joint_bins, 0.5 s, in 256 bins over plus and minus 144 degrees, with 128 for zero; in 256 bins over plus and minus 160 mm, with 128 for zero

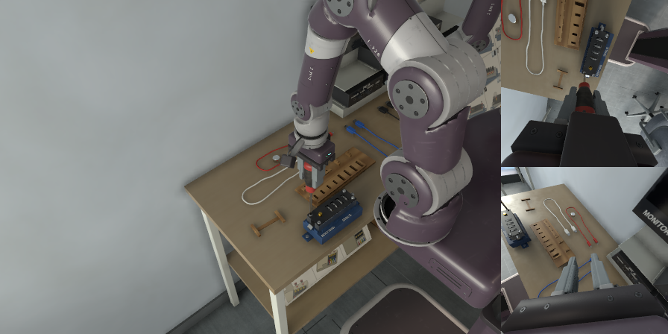R joints 27 9 56 106 99 46 -11, 408 -191 218, 52 53 -67, 84 -45 29, 26. L joints 0 8 36 121 0 14 -85, 320 189 210, 0 0 -100, -100 -9 0, 30. Torso joints 817. Base. Camera -156 618 940, 60 -34 -73, -59 -80 -11

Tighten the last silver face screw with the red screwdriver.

128 128 128 128 128 128 128 71 128 128 128 128 127 128 115 1 128 128 128 128
